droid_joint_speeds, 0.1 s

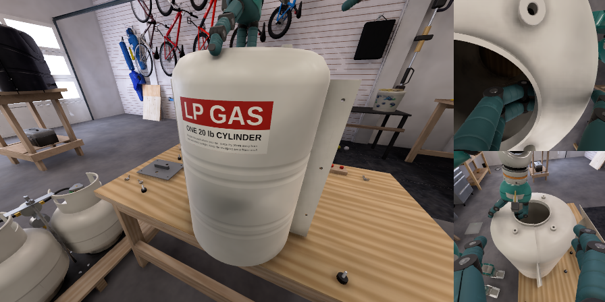R joints 96 21 -29 40 -72 91 -147, 556 79 1214, -18 83 -53, 98 20 -3, 126, tips 0 -75 146, 12 74 147, -12 74 147. L joints 103 64 -81 85 -65 99 -125, 468 233 1086, -18 -3 -98, -96 -19 18, 64, tips 0 96 132, 12 15 124, -12 15 124. Torso joints 487. Base. Head 36 26. Camera 183 54 1075, 73 53 -44, 59 -81 0

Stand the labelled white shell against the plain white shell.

[0.00, 0.00, 0.00, -0.01, 0.00, 0.00, -0.01, 0.00, 0.000, 0.000, 0.000, 0.000, 0.000, 0.000, 0.000, 0.000, 0.000, 0.03, -0.01, 0.02, -0.03, 0.01, 0.04, -0.01, 0.52, 0.000, 0.000, 0.000, 0.000, 0.000, 0.000, 0.000, 0.000, 0.000, 0.000, 0.000, 0.000, 0.00, 0.00, 0.00]
